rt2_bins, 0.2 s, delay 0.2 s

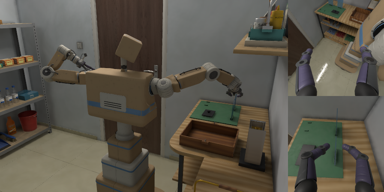R 592 -622 984, 78 3 -62, 4 -100 0, 32, tips 0 -25 146, 0 24 146. L 167 365 1157, 36 -72 -60, -86 -50 7, 126, tips 0 75 146, 0 -74 147. Base. Camera -1181 -773 1554, 84 44 -33, 46 -89 -1

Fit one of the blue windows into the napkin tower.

0 128 128 126 128 128 128 193 128 129 128 128 127 128 128 128 128 128 128 128 0 128 128 128 128 128 128 128 128 128
